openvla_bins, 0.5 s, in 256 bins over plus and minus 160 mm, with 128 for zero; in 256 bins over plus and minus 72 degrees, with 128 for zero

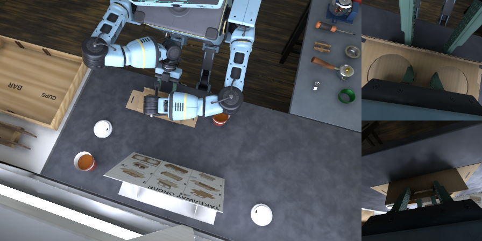R -68 -137 1275, -14 77 62, 95 28 -14, 60. L -81 -80 1295, 16 -9 98, 95 27 -13, 31. Base. Camera 1198, -4 -35 -94

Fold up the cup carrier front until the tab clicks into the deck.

119 105 106 131 134 137 149 121 128 78 128 128 129 200 128 128 128
